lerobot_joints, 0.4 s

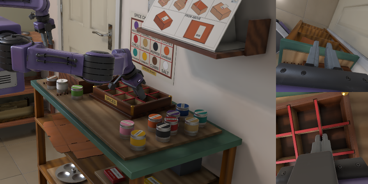R joints 90 61 79 108 -101 -70 75, 591 -261 900, 53 1 -85, 2 -100 1, 5. L joints 155 74 28 113 -56 -95 -26, 478 396 1004, 20 7 -98, 98 8 20, 18. Torso joints 728. Base. Camera -350 -1414 1466, 59 73 -35, 79 -61 5
{"right_j1.pos": 90.0, "right_j2.pos": 60.8, "right_j3.pos": 79.2, "right_j4.pos": 107.9, "right_j5.pos": -100.8, "right_j6.pos": -69.7, "right_j7.pos": 74.9, "right_grip.pos": 5, "left_j1.pos": 155.4, "left_j2.pos": 73.6, "left_j3.pos": 28.2, "left_j4.pos": 112.7, "left_j5.pos": -56.1, "left_j6.pos": -94.6, "left_j7.pos": -25.6, "left_grip.pos": 19, "t1.pos": 728.1, "forward.pos": 0.0, "left.pos": 0.0, "turn_left.pos": 0.0}

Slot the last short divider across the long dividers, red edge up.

{"right_j1.pos": 90.1, "right_j2.pos": 61.0, "right_j3.pos": 79.1, "right_j4.pos": 108.2, "right_j5.pos": -101.0, "right_j6.pos": -69.7, "right_j7.pos": 75.1, "right_grip.pos": 19, "left_j1.pos": 155.4, "left_j2.pos": 73.6, "left_j3.pos": 28.2, "left_j4.pos": 112.7, "left_j5.pos": -56.0, "left_j6.pos": -94.7, "left_j7.pos": -25.5, "left_grip.pos": 19, "t1.pos": 727.8, "forward.pos": -0.1, "left.pos": 0.0, "turn_left.pos": 0.0}
